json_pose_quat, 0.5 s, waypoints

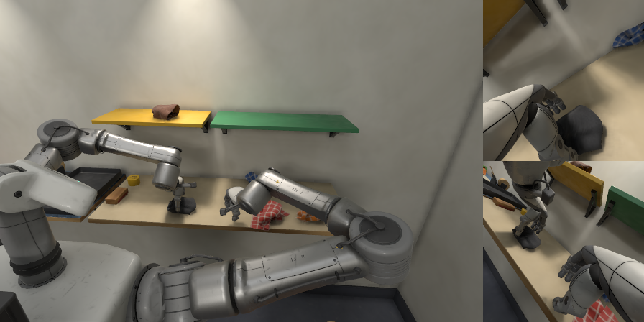R 502 -294 68, 29 11 -95, 89 35 31, 38, tips 14 24 134, 25 78 136, 6 78 135, -11 79 131. L 595 -72 46, 16 3 -99, -97 -19 -16, 78, tips 11 -4 134, 25 -98 135, 7 -98 135, -11 -99 132. Base. Camera -238 -360 622, 91 4 -42, 5 -100 2
{"right": {"position": [0.502, -0.294, 0.068], "rotation": [0.090, 0.556, 0.816, 0.127], "gripper": 0.038, "thumb": [0.014, 0.024, 0.134], "index": [0.025, 0.078, 0.136], "middle": [0.006, 0.078, 0.135], "ring": [-0.011, 0.079, 0.131]}, "left": {"position": [0.595, -0.072, 0.046], "rotation": [0.062, -0.770, 0.633, -0.054], "gripper": 0.078, "thumb": [0.011, -0.004, 0.134], "index": [0.025, -0.098, 0.135], "middle": [0.007, -0.098, 0.135], "ring": [-0.011, -0.099, 0.132]}, "base": [0.000, 0.000, 0.000]}

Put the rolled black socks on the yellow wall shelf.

{"right": {"position": [0.502, -0.293, 0.068], "rotation": [0.087, 0.562, 0.813, 0.124], "gripper": 0.037, "index": [0.025, 0.078, 0.135], "middle": [0.006, 0.077, 0.135]}, "left": {"position": [0.595, -0.072, 0.024], "rotation": [0.062, -0.770, 0.632, -0.055], "thumb": [0.011, -0.005, 0.134], "middle": [0.007, -0.099, 0.135]}}
